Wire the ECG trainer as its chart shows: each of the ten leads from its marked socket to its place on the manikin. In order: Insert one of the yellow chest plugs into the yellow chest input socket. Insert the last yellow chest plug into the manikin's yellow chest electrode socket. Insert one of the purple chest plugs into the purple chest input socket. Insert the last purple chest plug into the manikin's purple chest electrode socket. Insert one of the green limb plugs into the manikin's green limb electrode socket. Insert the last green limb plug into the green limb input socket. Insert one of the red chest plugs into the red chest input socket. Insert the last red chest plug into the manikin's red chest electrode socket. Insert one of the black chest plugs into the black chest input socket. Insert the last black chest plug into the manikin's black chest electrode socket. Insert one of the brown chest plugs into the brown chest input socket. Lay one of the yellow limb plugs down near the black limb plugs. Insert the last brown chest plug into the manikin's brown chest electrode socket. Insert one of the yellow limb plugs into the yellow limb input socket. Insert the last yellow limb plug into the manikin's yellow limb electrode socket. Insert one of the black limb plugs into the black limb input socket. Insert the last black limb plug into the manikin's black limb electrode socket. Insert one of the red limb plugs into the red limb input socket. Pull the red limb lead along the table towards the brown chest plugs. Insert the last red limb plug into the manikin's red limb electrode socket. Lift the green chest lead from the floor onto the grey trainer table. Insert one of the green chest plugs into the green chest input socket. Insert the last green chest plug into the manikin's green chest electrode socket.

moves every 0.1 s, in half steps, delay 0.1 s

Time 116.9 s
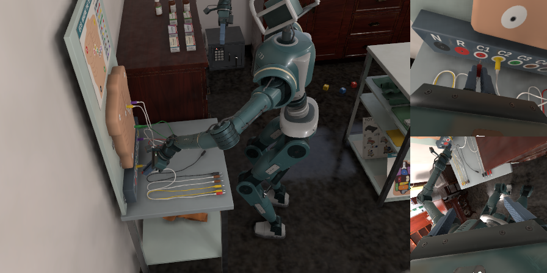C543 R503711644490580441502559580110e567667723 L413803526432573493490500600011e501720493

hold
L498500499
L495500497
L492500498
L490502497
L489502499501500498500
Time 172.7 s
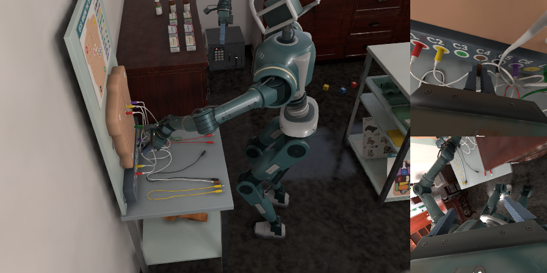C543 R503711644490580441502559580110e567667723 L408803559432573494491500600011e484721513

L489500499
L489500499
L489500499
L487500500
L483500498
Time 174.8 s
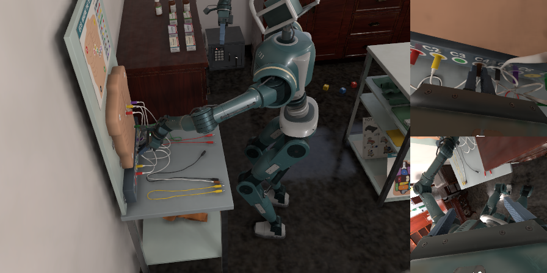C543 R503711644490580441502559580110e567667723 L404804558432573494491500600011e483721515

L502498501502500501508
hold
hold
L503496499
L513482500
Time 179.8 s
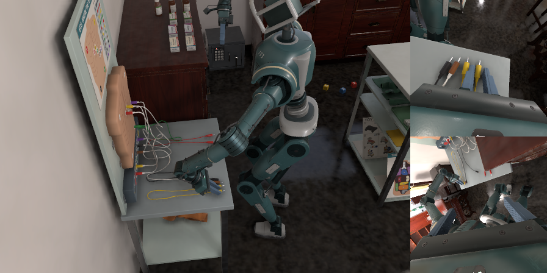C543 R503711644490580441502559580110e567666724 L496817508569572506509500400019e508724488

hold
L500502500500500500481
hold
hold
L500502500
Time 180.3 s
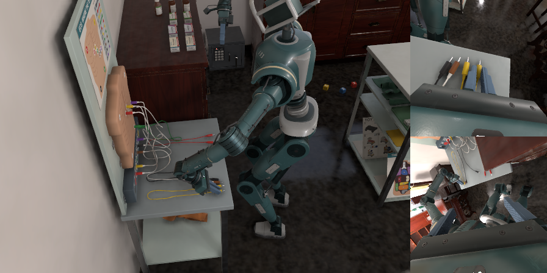C543 R503711644490580441502559580110e567666724 L496816508569572506509500400011e508724488

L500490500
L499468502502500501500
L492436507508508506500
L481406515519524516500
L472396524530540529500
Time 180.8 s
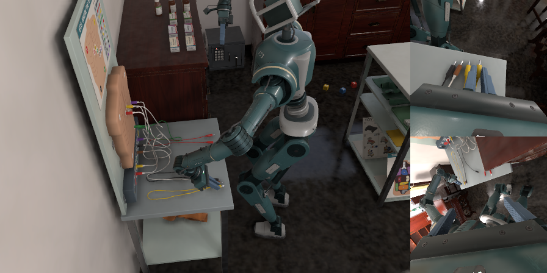C543 R503711644490580441502559580110e567666724 L494804510565575506501507400012e515719483

L466400528538554537500
L463410529539564539500
L461420530534570539500
L460426531530574539500
L459426533524578541500
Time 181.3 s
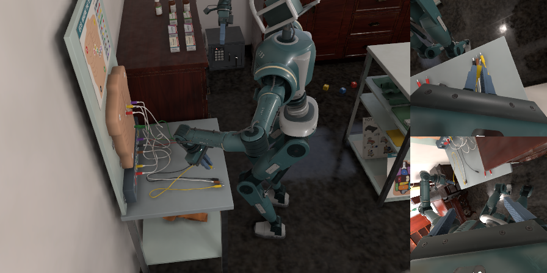C543 R503711644490580441502559580110e567666724 L483779518535594503435526429011e527715478

L457426532520580541500e516502495
L455428531515580541500e510502498
L455428531509582540500e503500499
L456426534503582539500
L458426535497580538500
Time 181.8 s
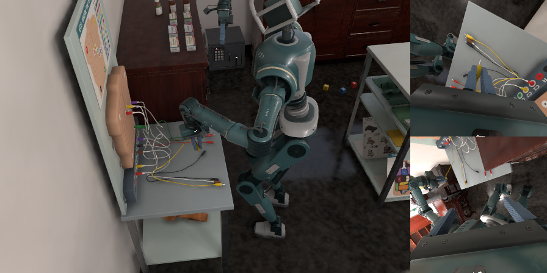C543 R503711644490580441502559580110e567667723 L473762526502600500401502488011e529714478

L456426534493578537500
L456422534487578536500
L457418537480578537500
L457412537475576537500e471478513
L457406537469574536500e468470515
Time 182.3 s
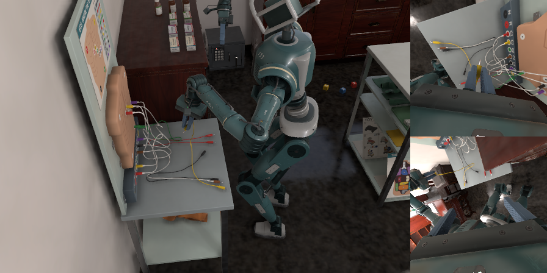C543 R503711644490580441502559580110e567667723 L461741535468595497422476557011e523711480

L457400537465570534500e464466518
L461398539464564531500e462464522
L463388538463558529500
L466380537462552526500
L470378534466542523500
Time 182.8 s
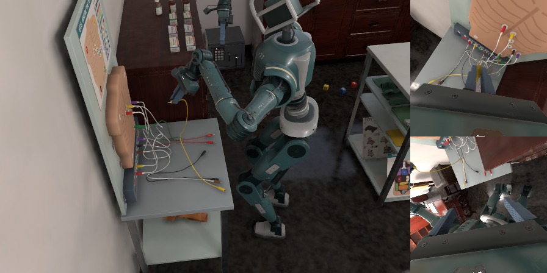C543 R503711644490580441502559580110e567667723 L450709546439579494477490597011e512700486

L476382530473530518500
L482388522483520512500
L489400517490512506500e481446533
L495412511
L498416508
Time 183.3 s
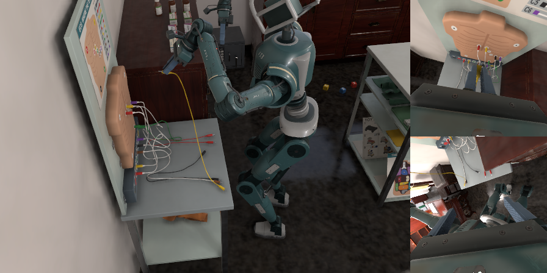C543 R503711644490580441502559580110e567667723 L447682551433574494491500600011e505686496

L502422505500500504500e498458526
L505422503499500506500e514450521
L512422499499500511500e526448515
L514422498499500515500e524458510
L516426495497500519500e519470507
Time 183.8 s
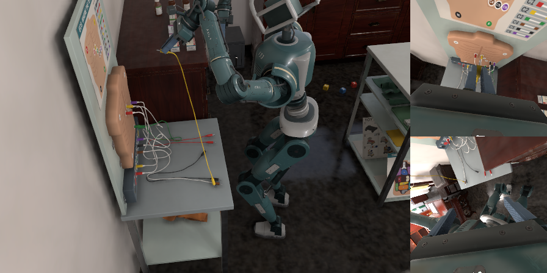C543 R503711644490580441502559580110e567667723 L449663551428569494491500600011e508675501

L517426493498500521500e517476506
L522426491499498524500
L529424487497498528500
L531426487497500528500
L532430485496500530500
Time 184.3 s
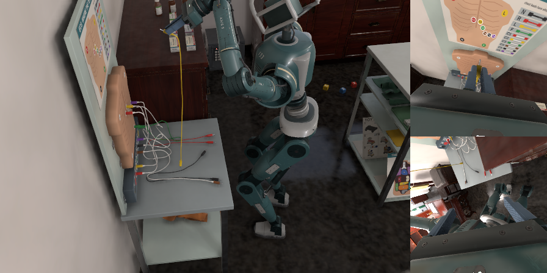C543 R503711644490580441502559580110e567667723 L455644549414551492491500600011e513670501

L528440485496500525500
L521460488498500517500
L512492495500500504500
L503528499501500489500
L490570511503500472500e492508498
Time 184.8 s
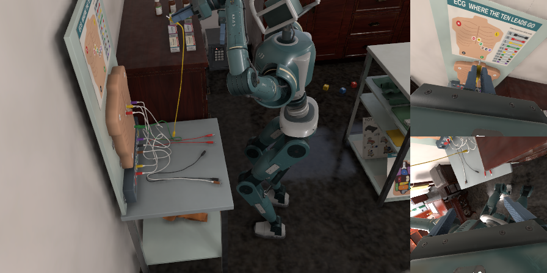C543 R503711644490580441502559580110e567667723 L460638546410542492491500600011e515669500

L479606530505500458500e480510504
L468624551505500453500e466512514
L462624568503500459500e457510523
L455618581501500471500e456510530
L454612589502500483500
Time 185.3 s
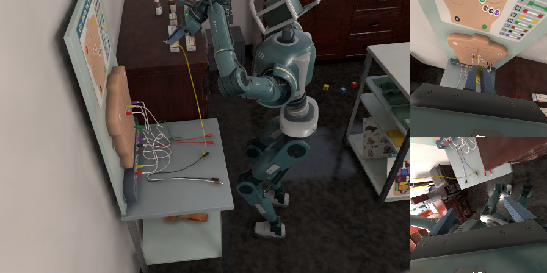C543 R503711644490580441502559580110e567667723 L451668560429571493490500600011e506672504

L450608591503502490500
L445610593502502496500
L437610587
L430610579e450520551
L420604563e452530548
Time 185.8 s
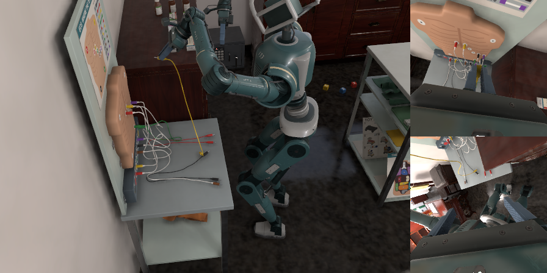C543 R503711644490580441502559580110e567667723 L436697583433574493490500600011e493677517

L403596543e451542545
L393576523
L394550507499500502500
L414522498
L441506493
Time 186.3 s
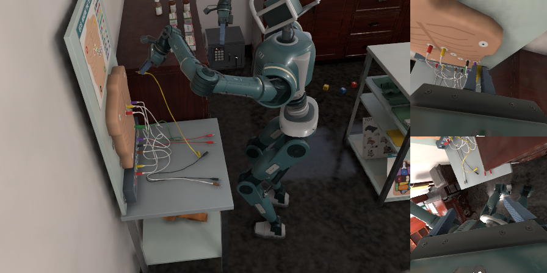C543 R503711644490580441502559580110e567667723 L412715590433574493490500600011e483686527

L468498493
L487496496
hold
hold
hold
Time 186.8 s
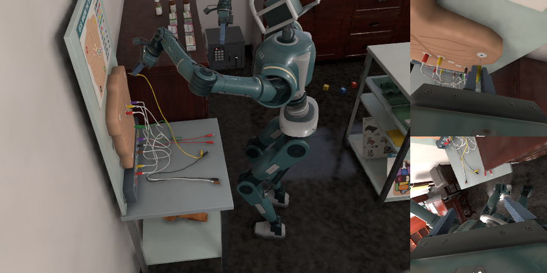C543 R503711644490580441502559580110e567667723 L407715589433574494491500600011e482687528

hold
hold
hold
L496500500
L491502500
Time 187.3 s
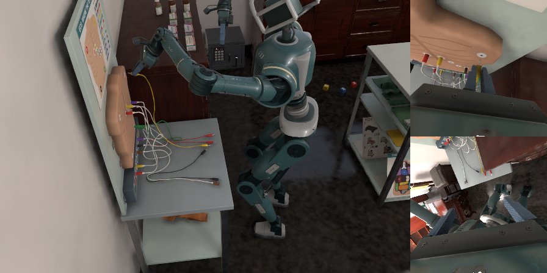C543 R503711644490580441502559580110e567667723 L407715589433574494491500600011e482687528

L488504501
L488504501
L488502501
L489500499
L489500499
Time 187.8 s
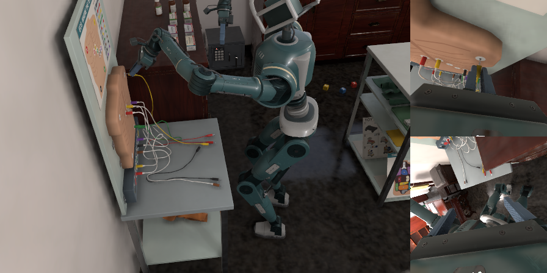C543 R503711644490580441502559580110e567667723 L404715589433574494491500600011e481687530

L489500499
L487500498
L483500498501500503500
L479500498
L475498496
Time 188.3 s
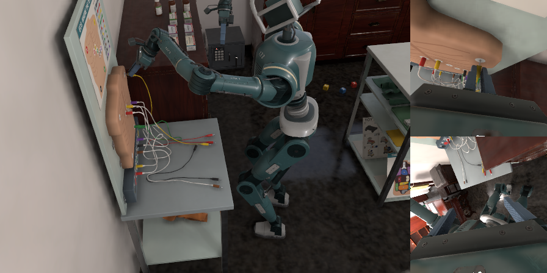C543 R504711644490580441502559580110e567667723 L403716589433574494491500600012e481688531

L475498496
L476496495
L471496495
L474498494
L482498496
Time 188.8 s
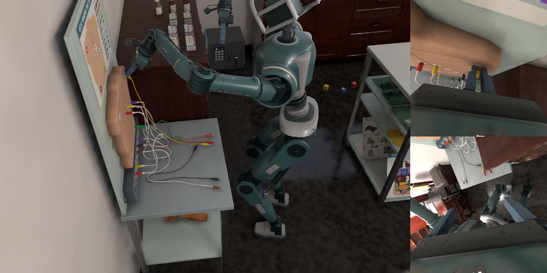C543 R503711644490580441502559580110e567667723 L399715589433574494491500600011e480688533

hold
L488498496
L493498496
L497498496
L504498497
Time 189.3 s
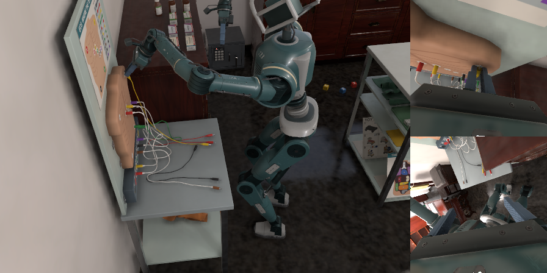C543 R503711644490580441502559580110e567667723 L399715589432573494491500600011e480688532

L505498498
L505500498
L503500499
hold
hold
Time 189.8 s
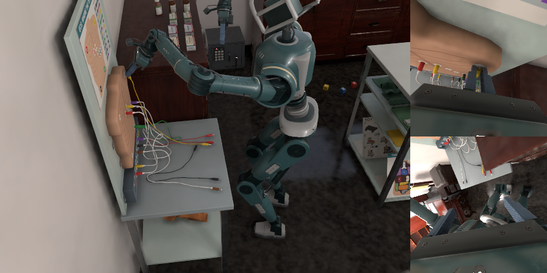C543 R503711644490580441502559580110e567667723 L400715589432573494491500600011e481688531

hold
L500502500
L500504500
L500504500
hold
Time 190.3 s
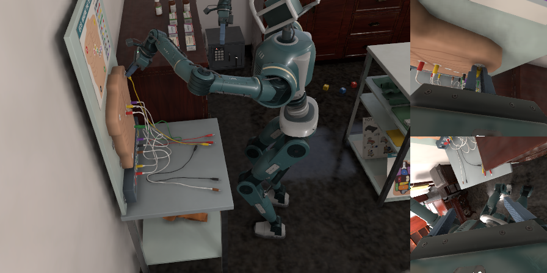C543 R503711644490580441502559580110e567667723 L400716589432573494491500600011e481688531

hold
hold
L500494500
L500490500
L500490500
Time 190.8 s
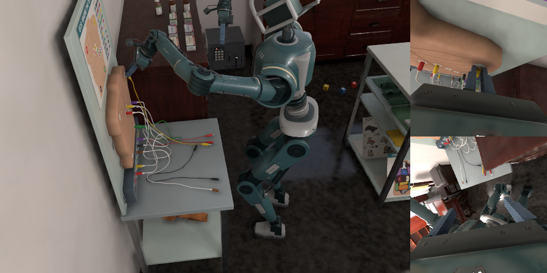C543 R503711644490580441502559580110e567667723 L400715589432573494491500600011e481688531

hold
hold
hold
hold
hold
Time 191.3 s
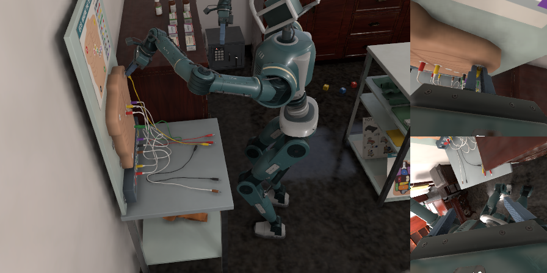C543 R503711644490580441502559580110e567667723 L400714589432573494491500600011e481688531

hold
hold
hold
hold
hold
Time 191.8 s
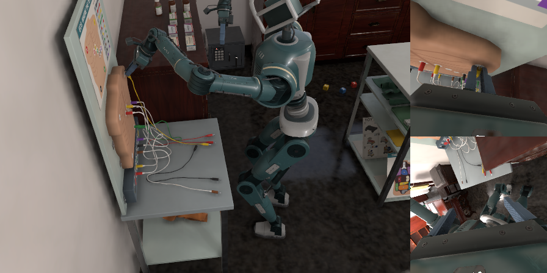C543 R503711644490580441502559580110e567667723 L400714589432573494491500600011e481688531

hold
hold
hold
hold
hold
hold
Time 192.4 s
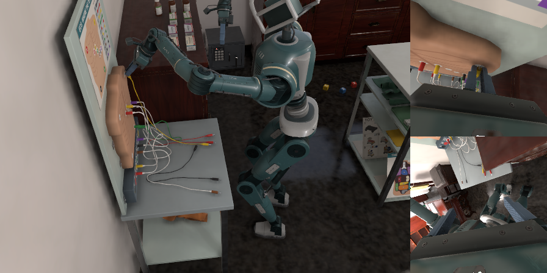C543 R503711644490580441502559580110e567667723 L400714589432573494491500600011e481688531

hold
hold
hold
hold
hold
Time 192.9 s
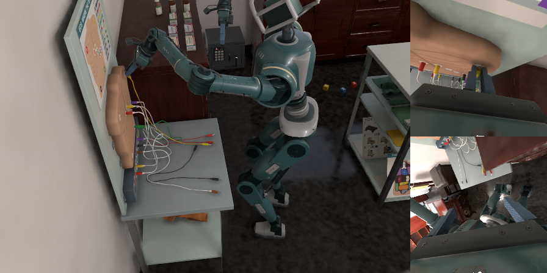C543 R503711644490580441502559580110e567667723 L400714589432573494491500600011e481688531

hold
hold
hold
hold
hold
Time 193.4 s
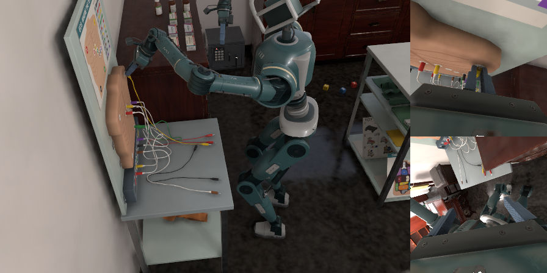C543 R503711644490580441502559580110e567667723 L400714589432573494491500600011e481688531

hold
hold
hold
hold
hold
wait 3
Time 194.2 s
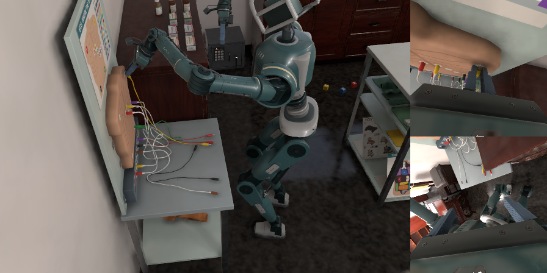C543 R503711644490580441502559580110e567667723 L400714589432573494491500600011e481688531

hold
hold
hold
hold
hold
